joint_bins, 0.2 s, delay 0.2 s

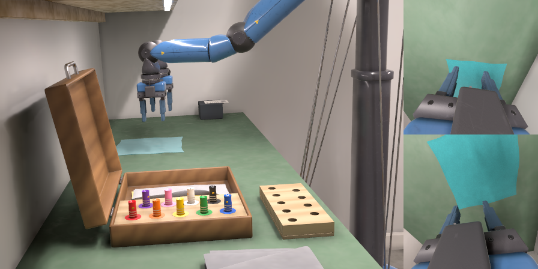R joints -11 41 49 0 -90 -78, 652 -102 136, 0 0 -100, 100 -2 0, 55. L joints -11 42 47 0 -89 100, 656 98 137, 0 0 -100, 100 -2 0, 56. Torso joints 801. Base. Camera 404 1775 449, 5 -97 -22, -100 -4 -4

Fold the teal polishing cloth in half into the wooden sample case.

128 128 128 128 128 128 149 128 128 128 128 128 128 151 128 137 101 134
